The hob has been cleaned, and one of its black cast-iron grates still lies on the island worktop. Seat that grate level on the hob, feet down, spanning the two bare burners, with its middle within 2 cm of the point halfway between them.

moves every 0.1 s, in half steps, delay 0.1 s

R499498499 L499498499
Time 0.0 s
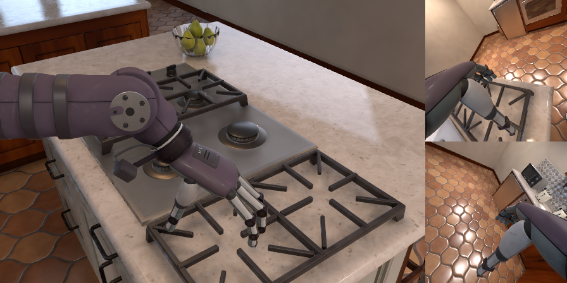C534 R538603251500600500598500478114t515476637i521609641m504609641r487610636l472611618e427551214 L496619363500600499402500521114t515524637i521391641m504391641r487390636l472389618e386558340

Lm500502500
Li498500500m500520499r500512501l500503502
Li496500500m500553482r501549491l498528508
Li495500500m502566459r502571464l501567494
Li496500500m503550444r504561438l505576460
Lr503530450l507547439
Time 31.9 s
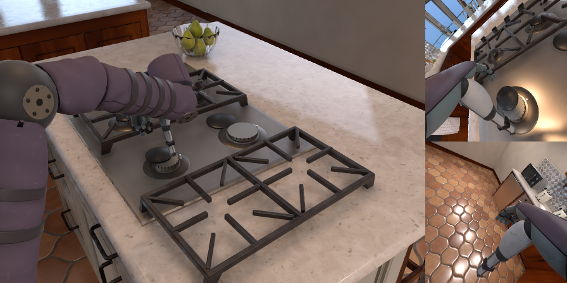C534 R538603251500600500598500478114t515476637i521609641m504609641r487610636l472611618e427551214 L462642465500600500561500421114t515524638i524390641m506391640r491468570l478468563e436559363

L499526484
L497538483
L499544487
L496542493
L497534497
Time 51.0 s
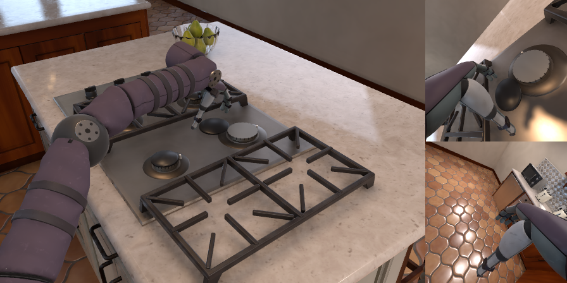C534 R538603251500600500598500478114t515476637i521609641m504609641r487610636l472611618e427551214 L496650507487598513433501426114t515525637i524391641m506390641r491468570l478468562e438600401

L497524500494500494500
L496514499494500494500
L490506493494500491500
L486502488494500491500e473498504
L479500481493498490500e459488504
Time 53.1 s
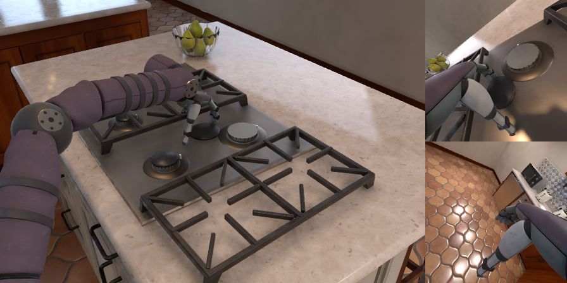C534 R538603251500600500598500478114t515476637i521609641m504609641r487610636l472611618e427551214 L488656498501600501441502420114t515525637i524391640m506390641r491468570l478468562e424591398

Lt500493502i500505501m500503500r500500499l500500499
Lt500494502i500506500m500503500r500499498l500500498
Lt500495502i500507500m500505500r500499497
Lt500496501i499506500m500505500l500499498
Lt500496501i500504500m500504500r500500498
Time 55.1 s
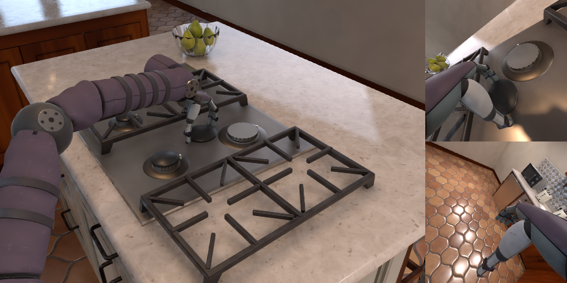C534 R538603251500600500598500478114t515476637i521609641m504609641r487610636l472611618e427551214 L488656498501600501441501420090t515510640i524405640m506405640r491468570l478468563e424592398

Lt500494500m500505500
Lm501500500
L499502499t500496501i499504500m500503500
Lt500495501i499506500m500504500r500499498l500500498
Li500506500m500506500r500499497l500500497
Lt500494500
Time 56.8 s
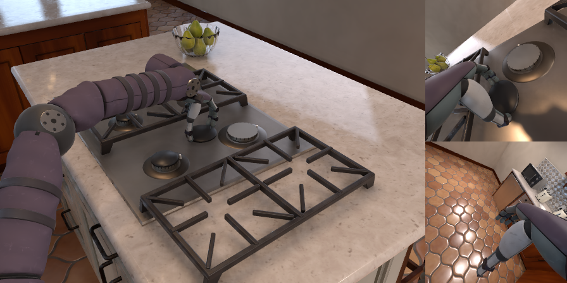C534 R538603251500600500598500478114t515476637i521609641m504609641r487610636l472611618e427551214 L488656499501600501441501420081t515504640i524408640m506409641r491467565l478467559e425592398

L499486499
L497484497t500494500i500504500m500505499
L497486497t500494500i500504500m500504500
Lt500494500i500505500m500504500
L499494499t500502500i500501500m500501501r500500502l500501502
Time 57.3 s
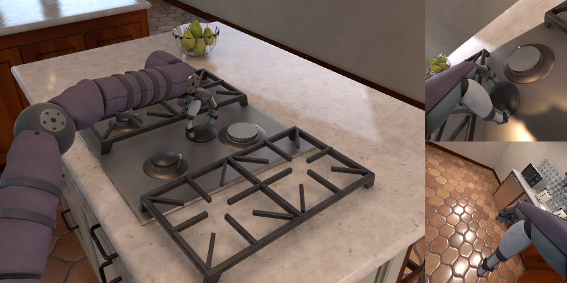C534 R538603251500600500598500478114t515476637i521609641m504609641r487610636l472611618e427551214 L488653499501600501440501420067t515497640i523414640m506415640r491467565l478467558e425592398

Lt499500500i500505500m500504501r500501505l500501505
Lt499500500i500505500m500505500l500501504
Lm500505500
Lt500497500i500505500m500505500
Li500505500m500505500
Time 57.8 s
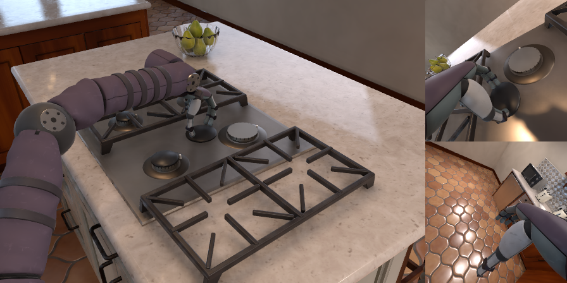C534 R538603251500600500598500478114t515476637i521609641m504609641r487610636l472611618e427551214 L488653499501600501440501420059t515495640i523421640m506421640r491468570l478468562e425592398

Li500505500m500505500
Lt500498500i500505500m500505500
Lt500497500i500505500m500505500
Lt500497500i500505500m500505500
Lt500497500i500505500m500505500
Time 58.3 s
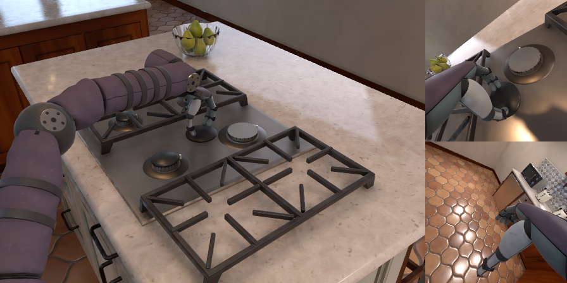C534 R538603251500600500598500478114t515476637i521609641m504609641r487610636l472611618e427551214 L488653499501600501440501420048t515491640i523428640m506429640r491468570l478468562e425592398

Lt500497500i500505500m500505500
Lt500497500i500505500m500505500
Lt500496500i500505500m500505500
Lt500495500i500505500m500505500
Lt500495500i500505500m500505500
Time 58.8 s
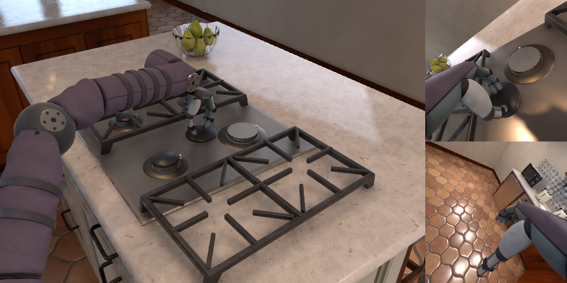C534 R538603251500600500598500478114t515476637i521609641m504609641r487610636l472611618e427551214 L488653499501600501440501420035t515486640i523436640m506437640r491468570l478468562e425592398

Lt500495500i500505500m500505500
Lt500495500i500505500m500505500
Lt500495500i500505500m500505500
Lt500495500i500505500m500505500
Lt500495500i500505500m500505500
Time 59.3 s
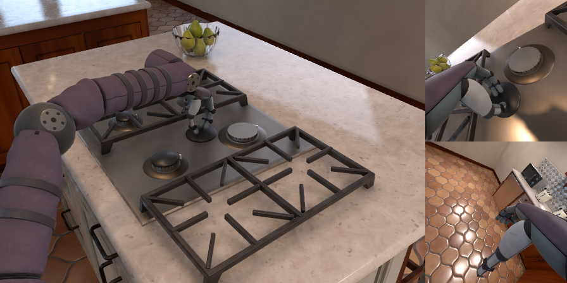C534 R538603251500600500598500478114t515476637i521609641m504609641r487610636l472611618e427551214 L488653499501600501440501420021t515480640i523443641m506444640r491468570l478468562e425592398

Lt500495500i500505500m500505500
Lt500495500i500505500m500505500
Lt500495500i500505500m500505500
Lt500495500i500504500
L499496499500502500500t500505500i500488500m500487500
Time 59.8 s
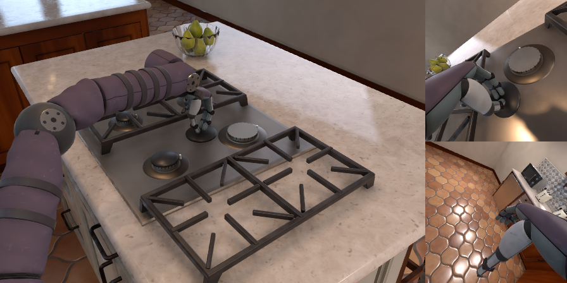C534 R538603251500600500598500478114t515476637i521609641m504609641r487610636l472611618e427551214 L488653499501600501440501420006t515472640i523451641m506452641r491468570l478468562e425592398

L499496499501508501500t500519500i501476500m500479499
L499496499501516501500t500531500i503464500m500466500
L499498499503526503500t500536500i500462500m500469501
L499498499503532503500t500529500i499469500m500468501
L497496500503536503500t500519499m500478499
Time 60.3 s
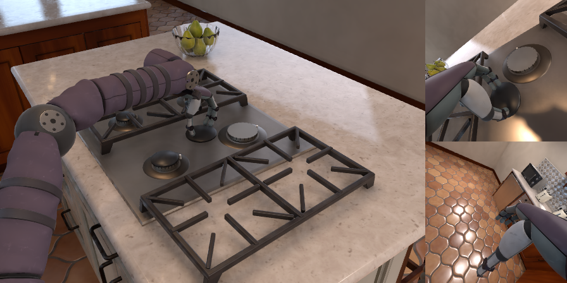C534 R538603251500600500598500478114t515476637i521609641m504609641r487610636l472611618e427551214 L488653499500600502434501425065t515499640i526417641m506420641r491468570l478468562e424593399

L497496500503538503500t500508499m500487499
L499496499503540503500
L499498499503538503500
L499498499503534503500
L499496499503528503500
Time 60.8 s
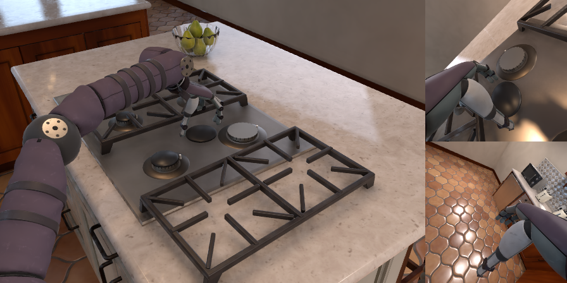C534 R538603251500600500598500478114t515476637i521609641m504609641r487610636l472611618e427551214 L488653499498600505416501446104t515517640i524399641m506398640r491468570l478468562e425601402

L499496499501522501500
L499498499501516501500
L499508499501510501500
L497514497
L497516497
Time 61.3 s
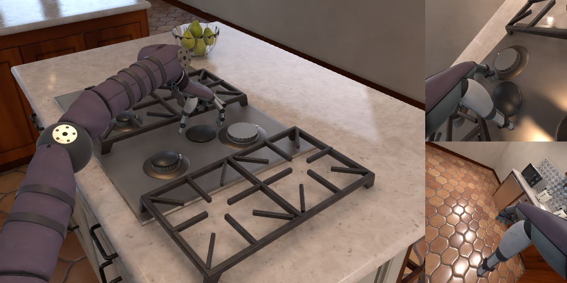C534 R538603251500600500598500478114t515476637i521609641m504609641r487610636l472611618e427551214 L488653500498600507408500461104t515518640i524399641m506398640r491468570l478468562e429605404

L493512496
L490508493
L483502491
L476498490499498499500
L473496487e463490494
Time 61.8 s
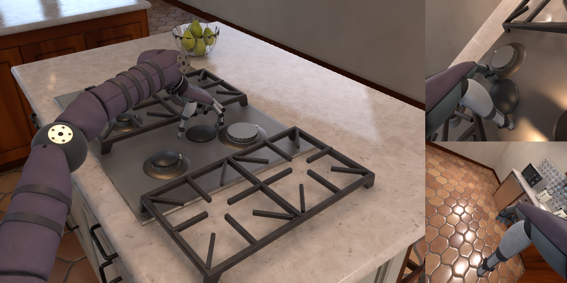C534 R538603251500600500598500478114t515476637i521609641m504609641r487610636l472611618e427551214 L487656499497600507408500461104t515518640i524399641m506398640r491468570l478468562e425605404

L465498484499496499500e453484492
L459498481499494499500e446478488
L452498477499494499500i500501499
L448498475499494499500
L447498471499494499500e457456472
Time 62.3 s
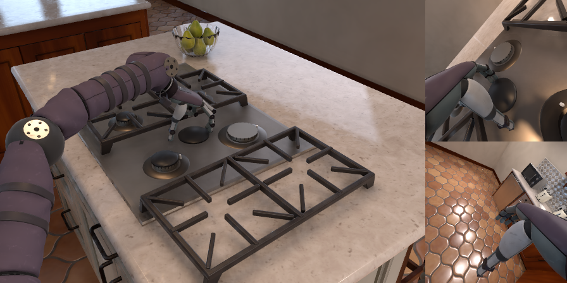C534 R538603251500600500598500478114t515476637i521609641m504609641r487610636l472611618e427551214 L480656496498600506409501458104t515518640i524398641m506398640r491468570l478468562e415600401

L444498468497492500500e489430460
L440498466497492500500e519412451
L437498466499490501500i500500501m500501500e533410448
L434498466500490500500e533424451
L436498465500490500500e530436454
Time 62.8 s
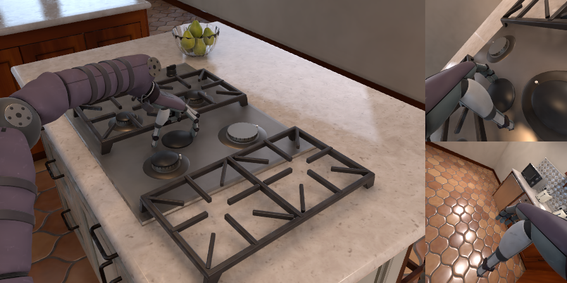C534 R538603251500600500598500478114t515476637i521609641m504609641r487610636l472611618e427551214 L469656490498600505411501454105t515518640i524398640m506397640r491468570l478468562e413585393

L437498464500492500500e526448458
L438498462499492501500i500502500m500502500e525454462
L440498461499490501500e522460462
L441498459497488500500e522462462
L443498458499482499500e522462459
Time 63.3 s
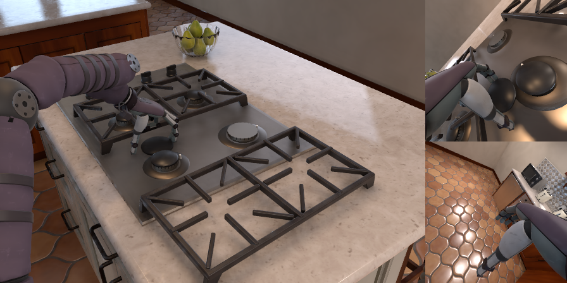C534 R538603251500600500598500478114t515476637i521609641m504609641r487610636l472611618e427551214 L456656483498600506414501448104t515518640i524398641m506398640r491468570l478468562e418572383

L444498457500476500500e523462458
L447498457499474501500e526462455
L450498454499474501500e525466457
L453498454497474500500m501501501e525470459
L455498454496474499500e522474462
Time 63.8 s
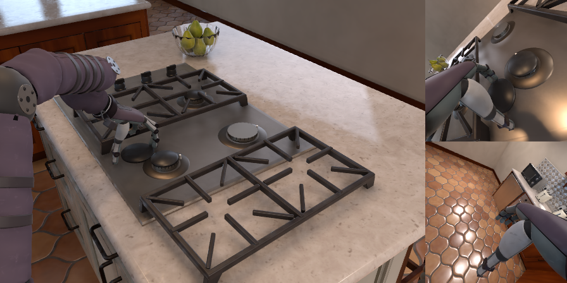C534 R538603251500600500598500478114t515476637i521609641m504609641r487610636l472611618e427551214 L444656474497600505423501436104t515518640i524399640m506399640r491468570l478468562e424564373

L458498457497476497500i500499500m500500501e520478466
L465498458497480497500
L471500464497484497500
L476500470496486499500m500501500
L481500477496488499500
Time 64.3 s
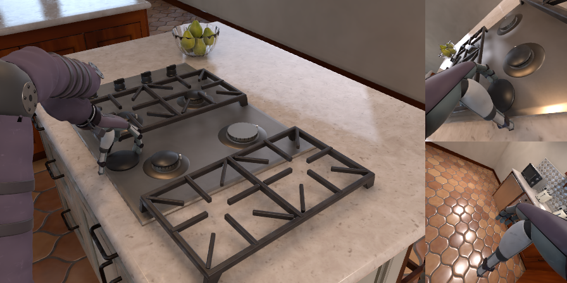C534 R538603251500600500598500478114t515476637i521609641m504609641r487610636l472611618e427551214 L435656464499600503437501422105t515518639i524398641m506398641r491468570l478468562e428559365

L485500481m500502499
L492498489499496499500
hold
hold
hold
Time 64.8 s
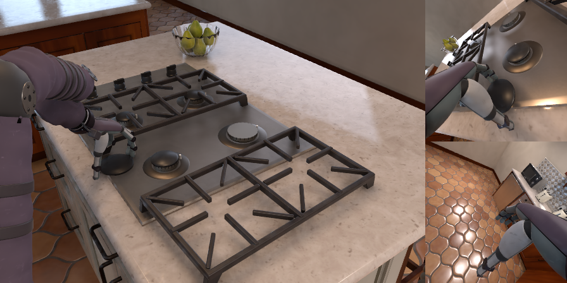C534 R538603251500600500598500478114t515476637i521609641m504609641r487610636l472611618e427551214 L432656461500600501441501419104t515518640i524398640m506399640r491468570l478468562e428558363

hold
hold
hold
L500500497m500501501
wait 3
L494500494500496500500
L490500487499494499500
L483500480499490499500m500502500
L479500476499488499500
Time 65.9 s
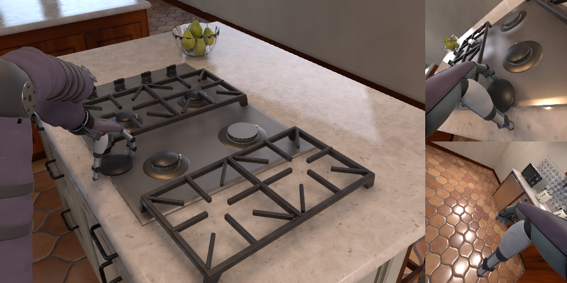C534 R538603251500600500598500478114t515476637i521609641m504609641r487610636l472611618e427551214 L432656460500600501443501418105t515518640i524398640m506398641r491468570l478468562e429557362

L478500471499486501500
L479498470499486501500
L482500470499488501500
L483498471500488500500
L488500473499490499500
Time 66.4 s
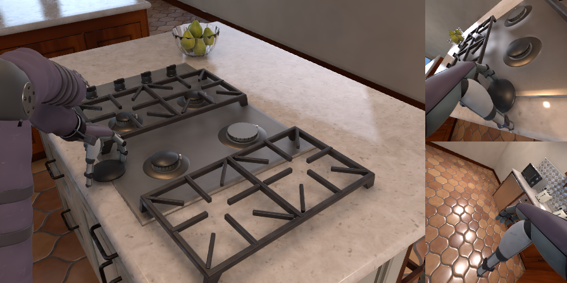C534 R538603251500600500598500478114t515476637i521609641m504609641r487610636l472611618e427551214 L428656454500600501452501413104t515518640i524398640m506399641r491468570l478468562e431555358

L488498476500490500500e500492480
L490500479500490500500e497492483
L492500480500492500500e495492483
L490498481499494501500
L492498486499494501500
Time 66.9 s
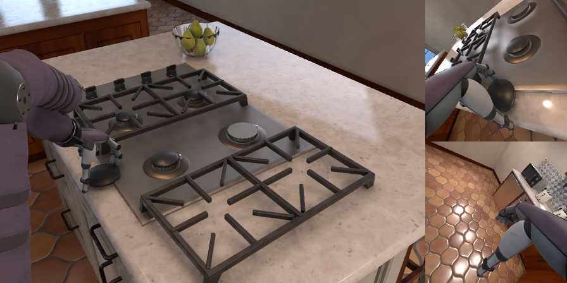C534 R538603251500600500598500478114t515476637i521609641m504609641r487610636l472611618e427551214 L426656450500600501458501409104t515518640i524398640m506399641r491468570l478468562e431553353

L495500489
L497500491
L497500494
hold
hold
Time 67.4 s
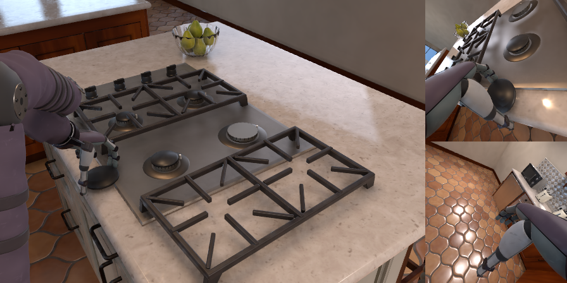C534 R538603251500600500598500478114t515476637i521609641m504609641r487610636l472611618e427551214 L425656448500600501460501408104t515518640i524398640m506398640r491468570l478468562e431553352

L497496497i500501500
L497494497
L499488499
L499482499
L499474499m500501500
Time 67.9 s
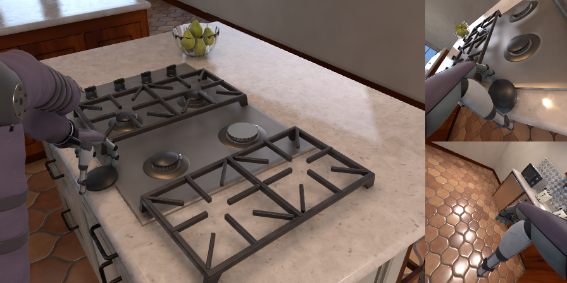C534 R538603251500600500598500478114t515476637i521609641m504609641r487610636l472611618e427551214 L425655448500600501460501408104t515518640i524399640m506399641r491468570l478468562e432552351

L499470499500496500500m500499500
L499474499500484500500
L499482499500470500500
L500488497500460500500
L500490497500458500500e508494473
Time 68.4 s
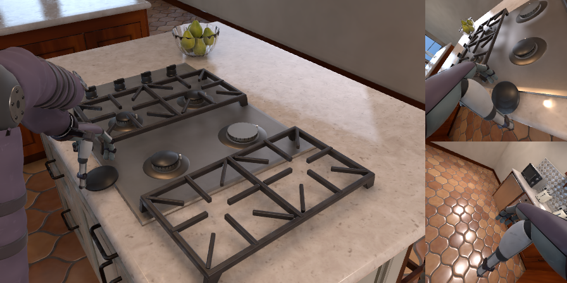C534 R538603251500600500598500478114t515476637i521609641m504609641r487610636l472611618e427551214 L425650448500600500470500405104t515518639i524399640m506399641r491468570l478468562e433551348

L500490500500456500500e512494475
L501490501501456499500e516496479
L501490501503456500500e527498482
L501492501503456500500e533502485
L503494503501456501500e536504491
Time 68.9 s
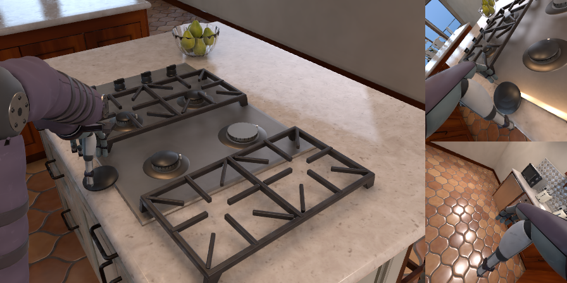C534 R538603251500600500598500478114t515476637i521609641m504609641r487610636l472611618e427551214 L425648448500600500503500400104t515518639i524399640m506399641r491468570l478468562e436550343

L501496504500456500500
L501496504500456500500
L501496504500456500500
L501496504501456499500
L501496507503456500500
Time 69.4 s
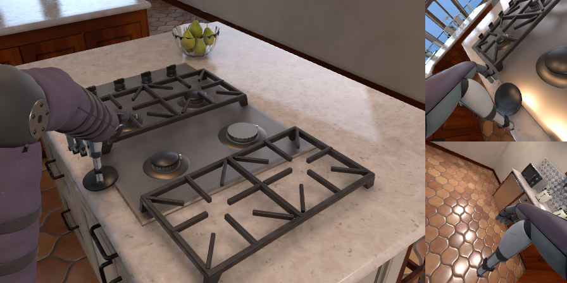C534 R538603251500600500598500478114t515476637i521609641m504609641r487610636l472611618e427551214 L426648449500600500535500406104t515518639i524399640m506399641r491468570l478468562e441551342

L498498507503454500500
L500498506501458501500
L500496503501470501500
hold
hold
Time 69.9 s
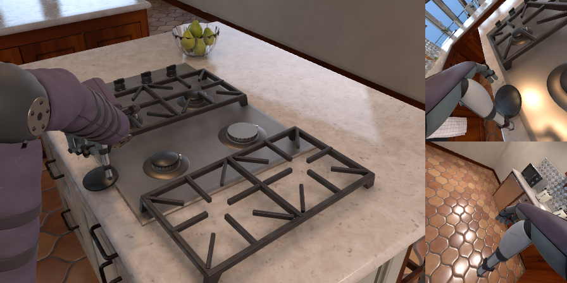C534 R538603251500600500598500478114t515476637i521609641m504609641r487610636l472611618e428551214 L426648450499600501560501420104t515518639i524399640m506399641r491468570l478468562e441551344

hold
hold
L494512500500500497500e484500507
L493526498501500496500e479500512
L493538498502500493500e477502517
L493538498e484502518
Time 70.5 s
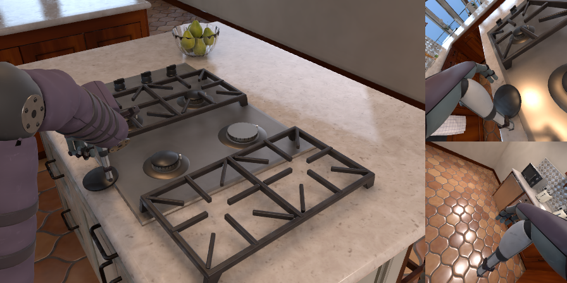C534 R538603251500600500598500478114t515476637i521609641m504609641r487610636l472611618e427551214 L426650451500600501561501421104t515518639i524399640m506399641r491468570l478468562e439552345

L496536499e487504518
L497530497e490502515
L497522497e491502511
L499516499
hold
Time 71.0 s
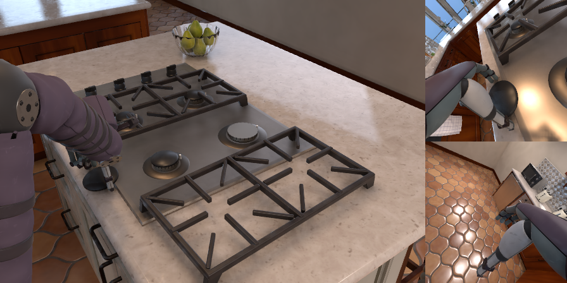C534 R538603251500600500598500478114t515476637i521609641m504609641r487610636l472611618e427551214 L425657451502600501561500421104t515518639i524399640m506399641r491468570l478468562e436552348

hold
Lm500499500
hold
hold
Lt500494500i500505500m500505500
hold
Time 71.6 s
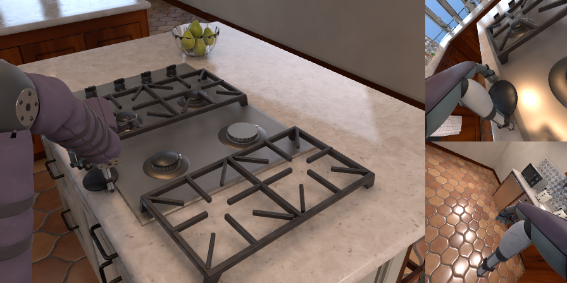C534 R538603251500600500598500478114t515476637i521609641m504609641r487610636l472611618e428551214 L425658451502600502561500421104t515518639i524399640m506399640r491468570l478468562e436552349

Lt500495500i500505500
Lt500495500i500505500m500506501
Lt500499500i500505500
Li500505500
Li500501500m500505500
Lt500501500m500505500
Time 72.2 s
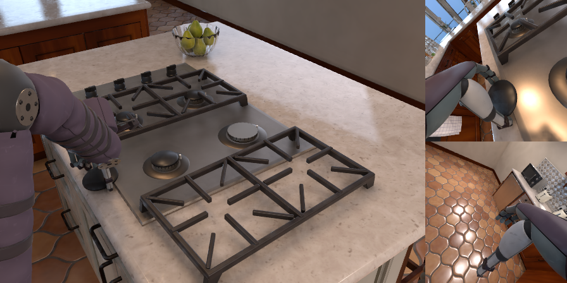C534 R538603251500600500598500478114t515476637i521609641m504609641r487610636l472611618e428551214 L425658451502600502561500421091t515511639i524408640m506404640r491468570l478468562e436552349

hold
Lm500505500
hold
Lm500500501
Lt500492501i500504500m500503500r500500499l500500499
Lt500485502i499508500m500506500r500500496l500500497
Lt500479502i499511500m500510499
Lr500500496l500500497
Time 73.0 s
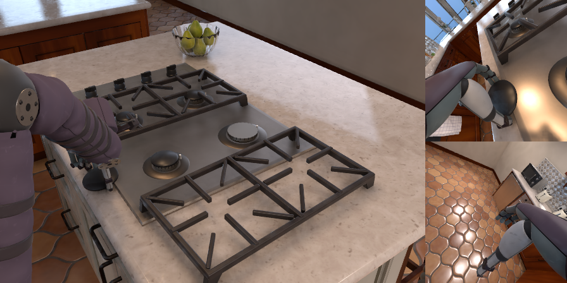C534 R538603251500600500598500478114t515476637i521609641m504609641r487610636l472611618e428551214 L425658451502600502561500421087t515509640i524408640m506408640r491468568l478468561e436552349

Li499511500m500511499r500499496l500499497
Ll500499497
Lr500499497l500499497
Lr500499497l500499497
hold
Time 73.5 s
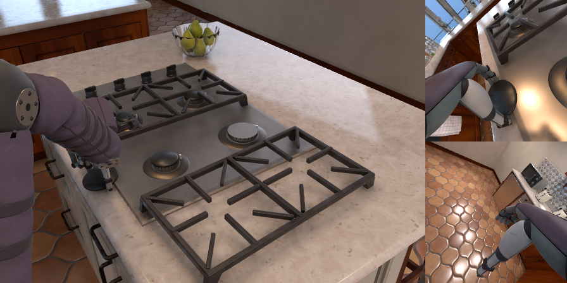C534 R538603251500600500598500478114t515476637i521609641m504609641r487610636l472611618e428551214 L425658451502600502561500421086t515509640i524409641m506408640r491467563l478467556e436552349

Lt501481501r500499497l500499497
hold
Lr500499498l499499498
hold
Lt501481502r499498499l499498499
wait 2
L499496499
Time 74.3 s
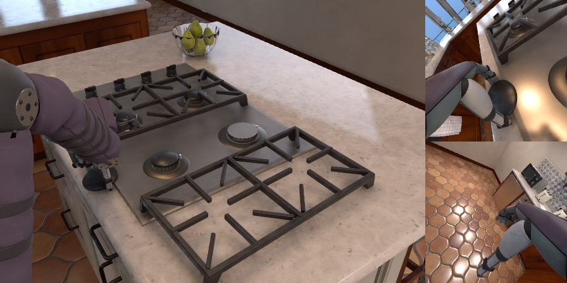C534 R538603251500600500598500478114t515476637i521609641m504609641r487610636l472611618e428551214 L425658451502600502561500421086t515509640i524409641m506408640r491464558l477464552e436552349

L499490499
L501484501
L506478503500502500500
L513478510499506504500
L518480516497510506500e487502510
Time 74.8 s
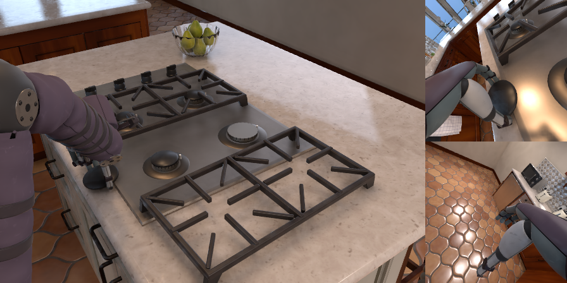C534 R538603251500600500598500478114t515476637i521609641m504609641r487610636l472611618e427551214 L426656451502600501561500420085t515509640i524409641m506409640r490464558l477464551e436552349

L522484523496512507500
L525488523496512507500
L525490523496512507500
L524490522496512507500
L521490519497510506500
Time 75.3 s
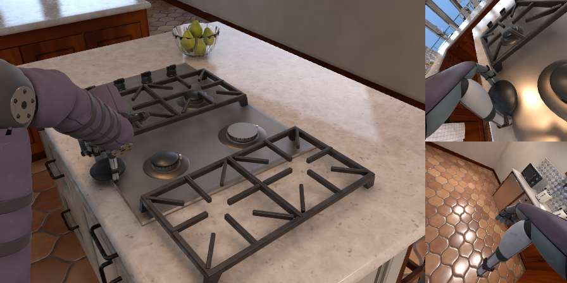C534 R538603251500600500598500478114t515476637i521609641m504609641r487610636l472611618e427551214 L430654455497600498554500416085t515509640i524409641m506409640r490464558l477464551e434553352

L515492513499508504500
L507494507
L503496503
hold
hold
